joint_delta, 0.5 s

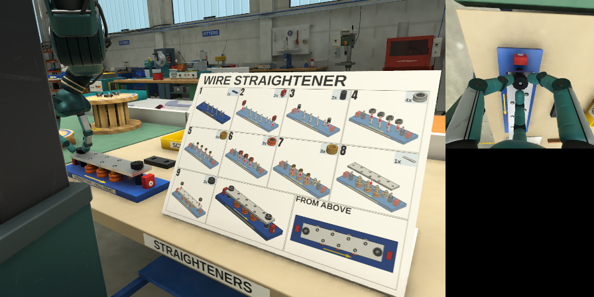R joints -34 30 62 37 -94 87, 422 306 75, 3 -4 -100, 64 -77 5, 29, tips 0 -21 151, 21 12 152, -20 11 152. Torso joints 844. Base. Camera -280 -297 295, 93 25 -28, 25 -97 -5

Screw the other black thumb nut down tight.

R511428799517410757553t500470501i524513500m476514501 B500500500
